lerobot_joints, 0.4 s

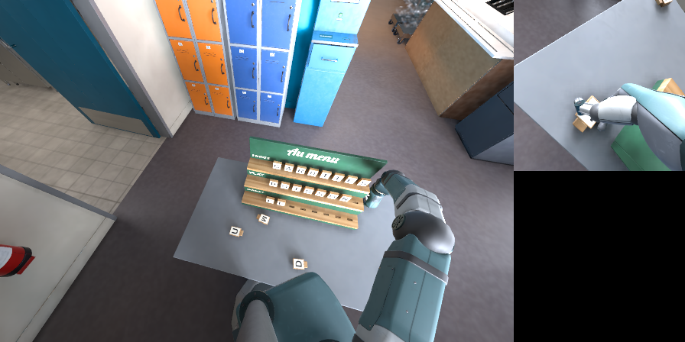R joints -35 74 54 52 154, 612 388 8, 30 52 -80, -39 -70 -60, 0, tips 65 48 110, 21 42 64, 5 41 112. Torso joints 710. Base. Head 70 58. Camera -36 238 828, 18 50 -84, 94 -34 0
{"j1.pos": -35.0, "j2.pos": 73.8, "j3.pos": 54.4, "j4.pos": 51.8, "j5.pos": 154.5, "grip.pos": 0, "thumb_x.pos": 65.0, "thumb_y.pos": 48.2, "thumb_z.pos": 110.0, "index_x.pos": 20.5, "index_y.pos": 41.8, "index_z.pos": 63.9, "middle_x.pos": 5.0, "middle_y.pos": 41.4, "middle_z.pos": 111.9, "t1.pos": 710.2, "forward.pos": 0.0, "left.pos": 0.0, "turn_left.pos": 0.0, "pan.pos": 69.9, "tilt.pos": 57.6}

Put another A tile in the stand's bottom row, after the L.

{"j1.pos": -34.8, "j2.pos": 74.6, "j3.pos": 52.8, "j4.pos": 52.6, "j5.pos": 154.2, "grip.pos": 0, "thumb_x.pos": 65.0, "thumb_y.pos": 48.1, "thumb_z.pos": 110.1, "index_x.pos": 20.5, "index_y.pos": 41.8, "index_z.pos": 64.0, "middle_x.pos": 4.9, "middle_y.pos": 41.5, "middle_z.pos": 111.9, "t1.pos": 710.2, "forward.pos": 0.1, "left.pos": 0.0, "turn_left.pos": 0.0, "pan.pos": 69.8, "tilt.pos": 57.6}
